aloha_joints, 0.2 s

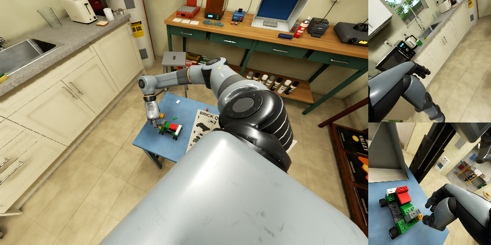R joints 51 55 -74 66 -64 87 51, 470 -225 118, -5 2 -100, -78 63 5, 19, tips 17 29 123, 25 65 125, 6 64 125, -13 40 63. L joints -6 54 39 128 65 -98 11, 433 471 413, 1 0 -100, -100 0 -1, 96, tips 17 13 122, 29 -106 123, 6 -107 125, -18 -107 121. Torso joints 739. Base. Head -46 58. Camera 97 -50 720, 37 -39 -85, -72 -69 0
[-0.100, 0.947, 0.674, 2.239, 1.135, -1.704, 0.199, 1.00, 0.017, 0.013, 0.122, 0.029, -0.106, 0.123, 0.006, -0.107, 0.125, -0.018, -0.107, 0.121, 0.898, 0.966, -1.294, 1.147, -1.114, 1.520, 0.889, 0.20, 0.017, 0.029, 0.123, 0.025, 0.065, 0.125, 0.006, 0.064, 0.125, -0.013, 0.040, 0.063, 0.739, 0.000, 0.000, 0.000, -0.810, 1.007]

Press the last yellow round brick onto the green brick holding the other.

[-0.101, 0.946, 0.674, 2.239, 1.135, -1.704, 0.198, 1.00, 0.017, 0.013, 0.122, 0.029, -0.106, 0.123, 0.006, -0.107, 0.125, -0.018, -0.107, 0.121, 0.905, 0.981, -1.288, 1.168, -1.109, 1.530, 0.902, 0.20, 0.017, 0.029, 0.123, 0.025, 0.065, 0.125, 0.006, 0.065, 0.125, -0.013, 0.040, 0.066, 0.739, 0.000, 0.000, 0.000, -0.810, 1.007]
